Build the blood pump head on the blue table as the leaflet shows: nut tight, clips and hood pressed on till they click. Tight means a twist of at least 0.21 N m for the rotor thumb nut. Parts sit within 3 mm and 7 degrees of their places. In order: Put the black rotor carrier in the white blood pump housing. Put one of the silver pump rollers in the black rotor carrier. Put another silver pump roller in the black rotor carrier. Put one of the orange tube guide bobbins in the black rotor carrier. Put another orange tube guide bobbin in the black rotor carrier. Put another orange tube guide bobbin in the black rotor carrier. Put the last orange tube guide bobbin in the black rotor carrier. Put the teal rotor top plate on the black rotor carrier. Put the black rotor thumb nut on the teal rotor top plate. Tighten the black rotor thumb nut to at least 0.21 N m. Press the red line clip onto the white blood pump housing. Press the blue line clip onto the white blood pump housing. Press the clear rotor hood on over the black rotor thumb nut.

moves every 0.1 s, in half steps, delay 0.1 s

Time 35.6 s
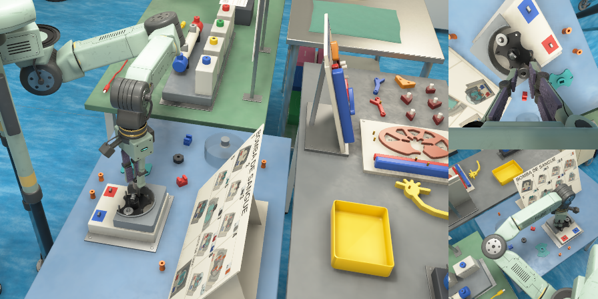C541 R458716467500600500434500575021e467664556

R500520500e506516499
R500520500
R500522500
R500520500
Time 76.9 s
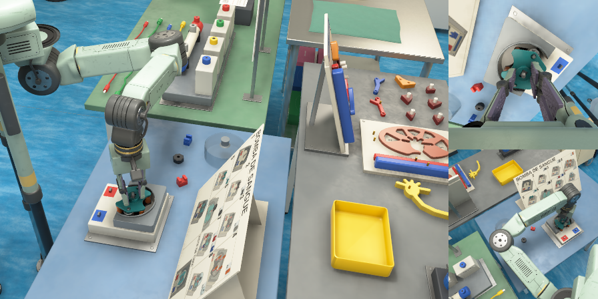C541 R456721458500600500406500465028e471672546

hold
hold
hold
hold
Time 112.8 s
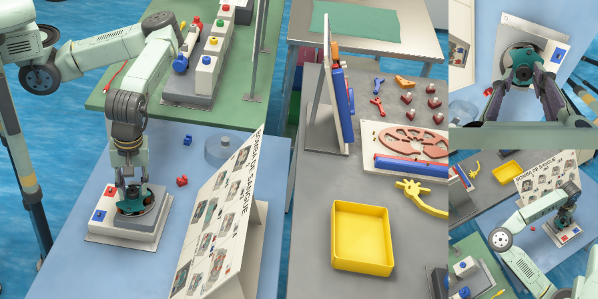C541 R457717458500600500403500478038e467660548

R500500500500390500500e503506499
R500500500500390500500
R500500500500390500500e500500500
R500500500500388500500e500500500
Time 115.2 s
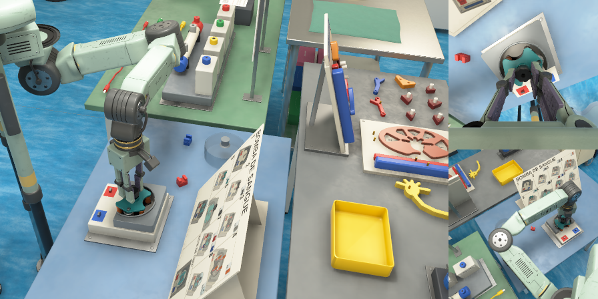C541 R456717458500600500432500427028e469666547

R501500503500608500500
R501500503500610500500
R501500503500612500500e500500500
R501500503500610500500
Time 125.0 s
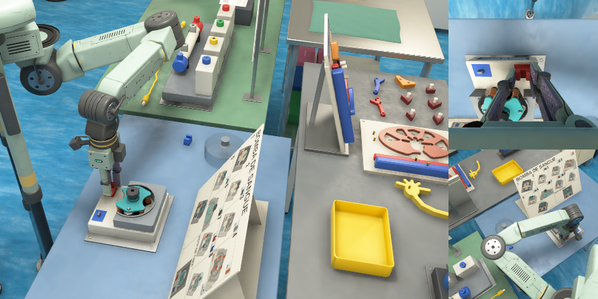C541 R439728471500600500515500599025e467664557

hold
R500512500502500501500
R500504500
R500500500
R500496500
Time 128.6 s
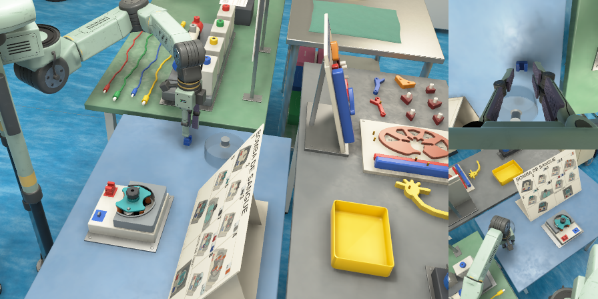C541 R485729536500600500531500595035e439678613

hold
R498512496
R497524493
R498532496
R500532500
R500530500
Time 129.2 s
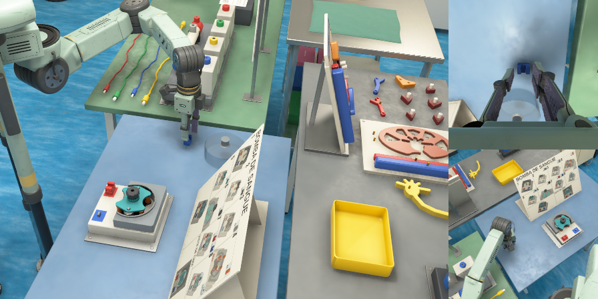C541 R485733535500600500531500595035e439680613

R500526500
R498516499
hold
R500500500
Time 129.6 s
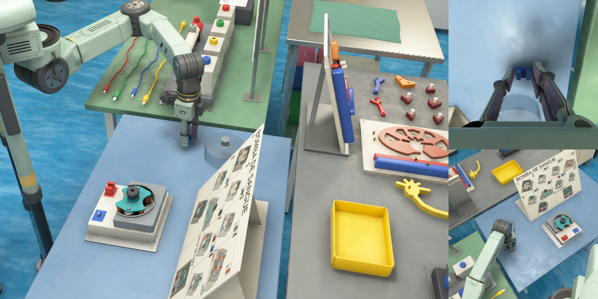C541 R485738535500600500531500595035e440683613

hold
R500500500500500500465
R500500500
hold
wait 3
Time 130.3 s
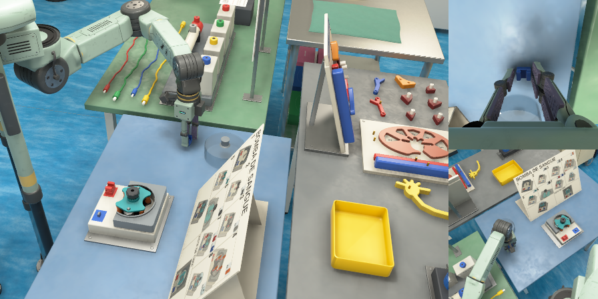C541 R485738535500600500531500595031e439683613

hold
hold
hold
hold
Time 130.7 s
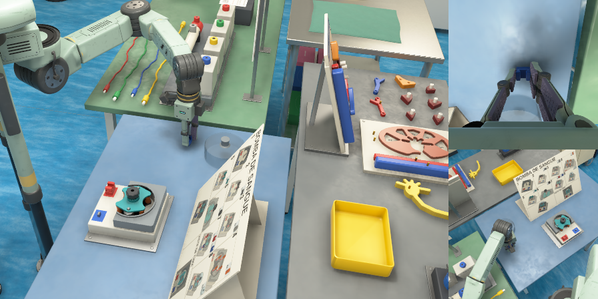C541 R485738535500600500531500595025e439683613

R500496500
R498480496
R493462488
R479450464502498501500
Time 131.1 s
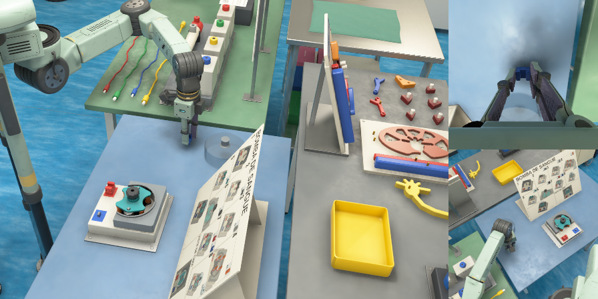C541 R485736534501600500531500595025e440682613

R465448438502496501500
R454454418500496500500
R450464413499494502500
R447468411499494502500
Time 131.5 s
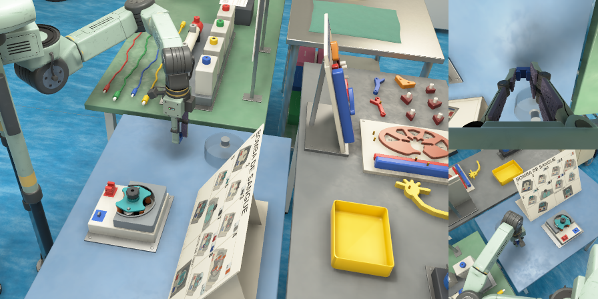C541 R477726521501600501528499596025e445675607

R448470406
R447472408500496500500
R446474405499496502500
R444476404497494501500
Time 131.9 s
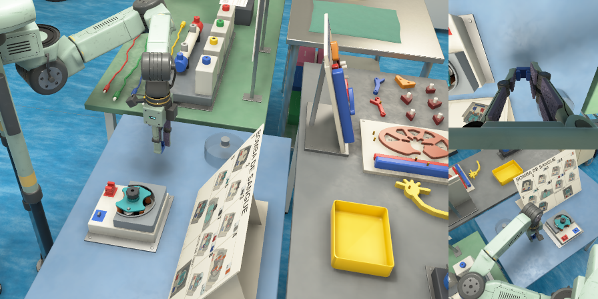C541 R466720503500600501525499597025e454668594

R448480406497494501500
R448482406
R448484406499496502500
R446486405499496502500
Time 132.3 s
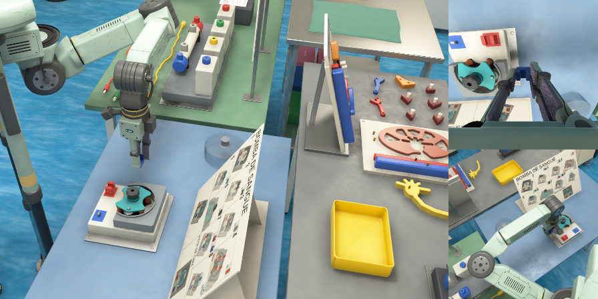C541 R455716483500600501522499598025e461661575

R446490405498494499500e527504393
R445496407e524514393
R445504407500496500500e514506391
R449518412500496500500
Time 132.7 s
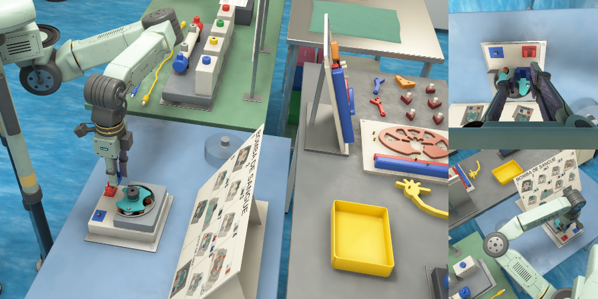C541 R444714464500600501518499598025e466660554

R456532422497494501500
R472542449497496501500
R489542478
R498528496
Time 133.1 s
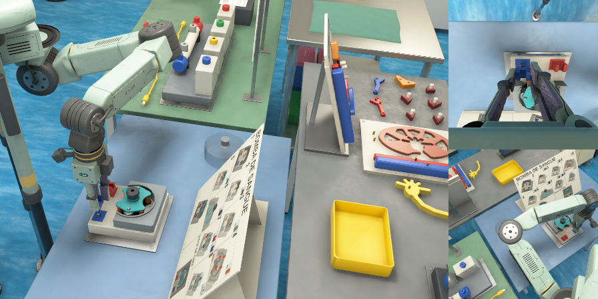C541 R436721450500600501515499599025e467660535

R502512501
R502502501
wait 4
R501502503
R501504503
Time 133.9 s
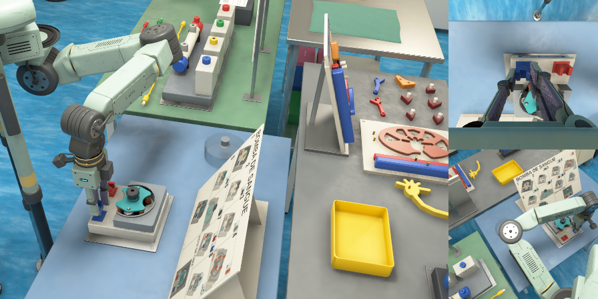C541 R436723450500600500515500599025e467662535

R501508503
R499512502
R500516500
R500516500
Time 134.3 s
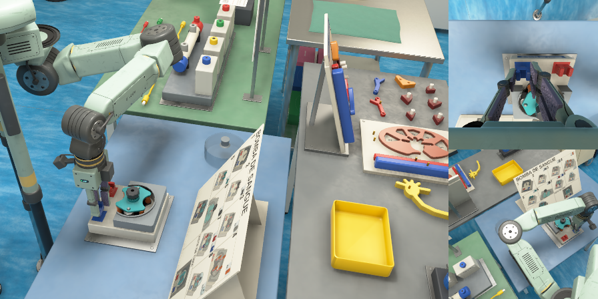C541 R436725451500600500515500599025e468663535

R500518500
R500520500
R500520500
R500522500
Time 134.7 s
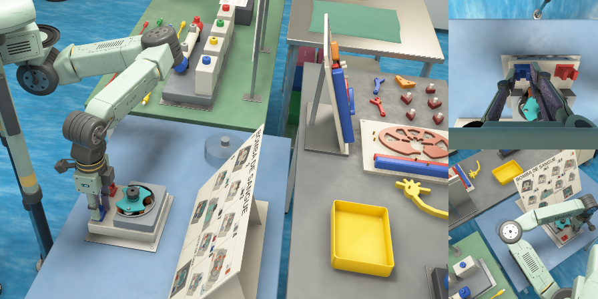C541 R436728451500600500515500599025e468664535

R500524500
hold
hold
R500512500
R500504500
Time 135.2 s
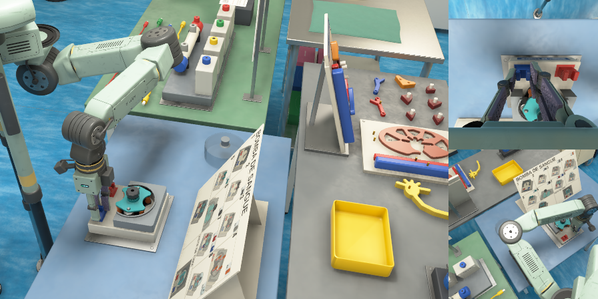C541 R436728451501600500515500599025e468664535

R500498500
R500496500
hold
R500494500
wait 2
R500494500500500500510
hold
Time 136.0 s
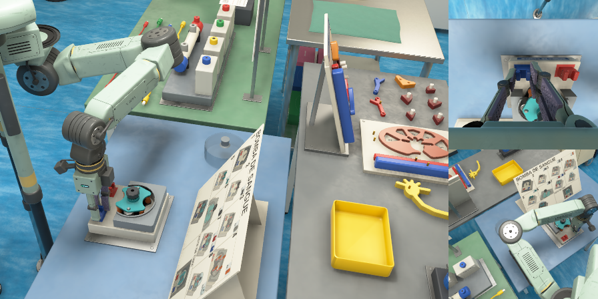C541 R436728451500600500516500599025e468664535

hold
hold
R500490500
R499466502
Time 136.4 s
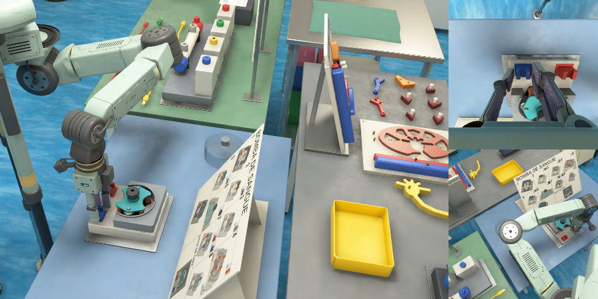C541 R436727450501600500516500599035e468664535

R511444512
R532432531
R555436550
R573452567
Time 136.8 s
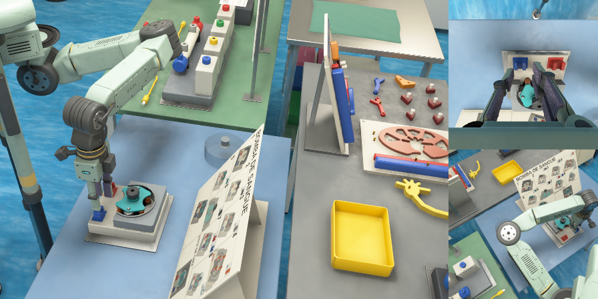C541 R439717453501600500516500599035e467660539

R582470575
R584482579
R587488581
R587492581
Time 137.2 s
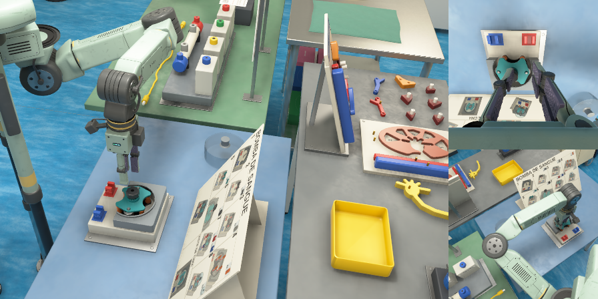C541 R454710468500600499516500599035e466660557

R587496581
R586498583
R586500583
R586504580
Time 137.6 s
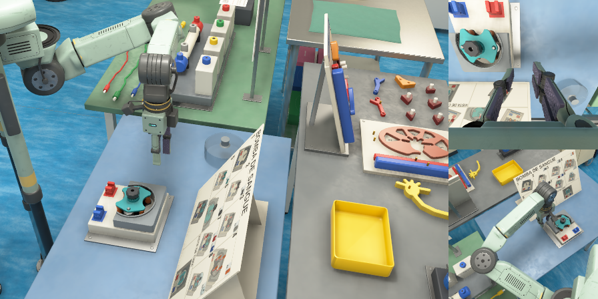C541 R472709484500600500516500599035e463664573

R587506581
R587508581e481510545
R587510581e475486541
R587512581501498498500e477486533
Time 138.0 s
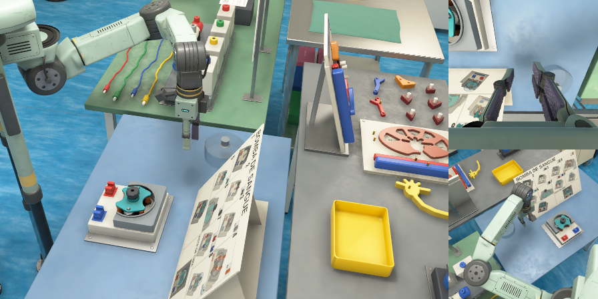C541 R490709501500600500516500599035e460668584

R584516579e485500526
R580522574
R568530561
R542534538
